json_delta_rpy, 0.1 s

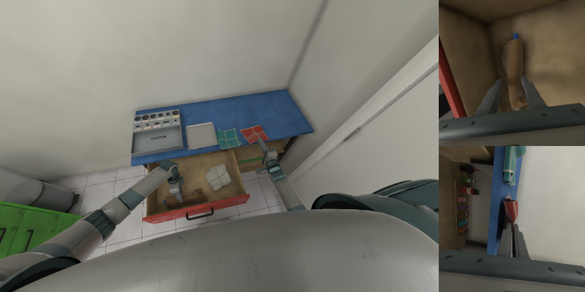R 587 -366 820, 99 0 -14, 14 0 99, 4. L 394 159 672, -28 0 -96, 96 1 -28, 49. Base. Head -12 58. Camera 121 -15 1607, 52 -11 -85, -21 -98 0

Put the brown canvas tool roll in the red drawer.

{"right": {"grip": 0.02}, "left": {"position": {"x": 1.6, "y": 6.8, "z": 5.0}, "rotation": {"roll": -0.1, "pitch": -0.3, "yaw": 0.2}, "grip": 0.36}}
